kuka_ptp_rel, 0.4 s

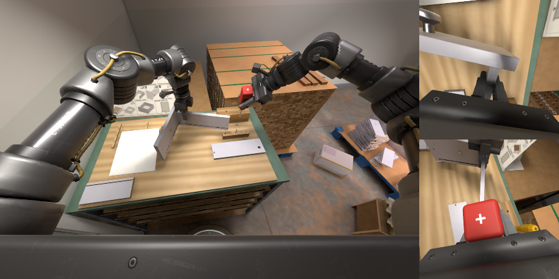R joints 90 38 -78 90 -62 10 48, 632 -141 1140, 24 60 -76, 95 3 32, 42. L joints 97 -1 -120 45 -73 26 39, 665 124 1017, 0 1 -100, 99 -16 0, 15. Torso joints 825. Base. Head 0 52. Camera 127 0 1513, 61 0 -79, 0 -100 0

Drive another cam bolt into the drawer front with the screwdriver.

R: PTP_REL {A1 -2.65, A2 -1.02, A3 4.40, A4 2.91, A5 -2.16, A6 -9.88, A7 30.79}
R: GRIP(31.8)
L: PTP_REL {A1 -3.86, A2 -0.13, A3 -0.75, A4 -6.44, A5 0.67, A6 -0.14, A7 4.21}
L: GRIP(0.0)
